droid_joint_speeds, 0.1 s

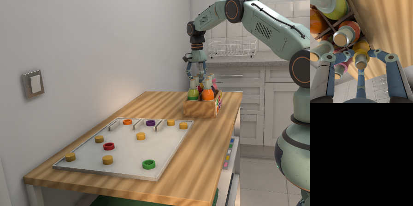R joints 46 51 55 4 71 11, 454 -474 149, 0 0 -100, 52 -85 0, 36, tips 0 -27 146, 23 13 146, -22 12 146. Torso joints 304. Base. Camera 127 1021 478, 34 -90 -28, -94 -34 -8

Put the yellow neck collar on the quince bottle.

[0.00, 0.02, -0.04, 0.00, 0.02, 0.00, 0.84, 0.000, -0.083, 0.029, 0.111, 0.072, 0.045, -0.104, 0.070, 0.045, 0.000, 0.000, 0.000, 0.00]
